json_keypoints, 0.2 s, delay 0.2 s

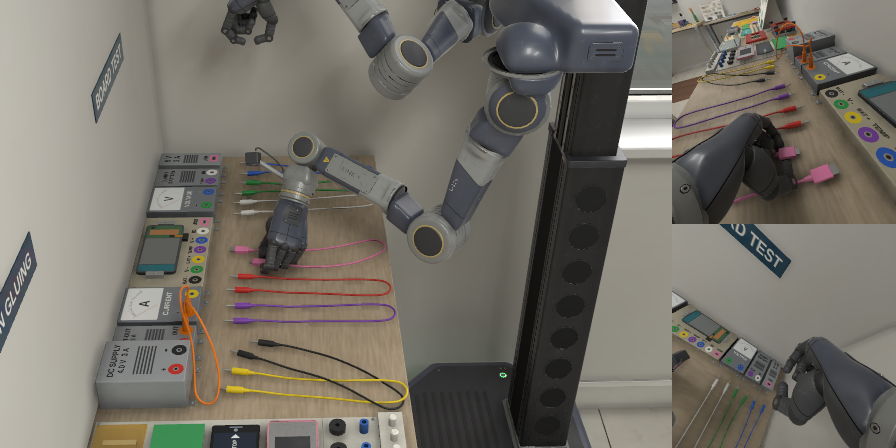R 537 -117 340, 0 0 -100, 100 0 0, 6, tips 17 32 106, 18 62 108, 6 43 74, -10 40 66, -21 39 60. L 518 138 -4, 43 2 -90, 8 -100 2, 12, tips 17 -27 106, 18 -66 107, 6 -43 74, -10 -40 66, -22 -39 59. Base. Camera 422 1518 999, -3 -83 -55, -100 3 1
{"right": {"points": [537.3, -117.1, 459.8, 524.1, -117.2, 339.9, 549.9, -117.2, 339.8], "thumb": [17.2, 31.9, 105.9], "index": [17.8, 62.1, 108.0], "middle": [6.1, 43.2, 74.2], "ring": [-9.6, 40.2, 66.4], "little": [-21.2, 39.4, 59.9]}, "left": {"points": [466.5, 135.2, 104.7, 519.1, 121.8, -3.6, 516.4, 153.7, -4.1], "thumb": [17.5, -27.4, 106.2], "index": [17.9, -65.8, 107.4], "middle": [6.2, -43.3, 74.0], "ring": [-9.5, -40.3, 65.7], "little": [-21.7, -39.1, 59.1]}, "base": [0.0, 0.0, 0.000]}

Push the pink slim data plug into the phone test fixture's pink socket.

{"right": {"points": [537.0, -117.0, 460.0, 523.6, -117.2, 340.1, 549.6, -117.2, 340.0], "thumb": [17.2, 31.8, 106.0], "index": [17.1, 62.3, 107.6], "middle": [6.0, 43.3, 75.0], "ring": [-9.7, 40.9, 66.1], "little": [-20.4, 39.4, 59.7]}, "left": {"points": [461.8, 135.6, 103.0, 513.4, 128.2, -5.6, 511.7, 148.1, -5.9], "thumb": [18.6, -39.2, 102.2], "index": [19.8, -54.7, 103.1], "middle": [6.1, -43.3, 71.0], "ring": [-9.5, -40.3, 63.2], "little": [-20.7, -39.1, 57.1]}, "base": [0.1, -0.1, 0.000]}
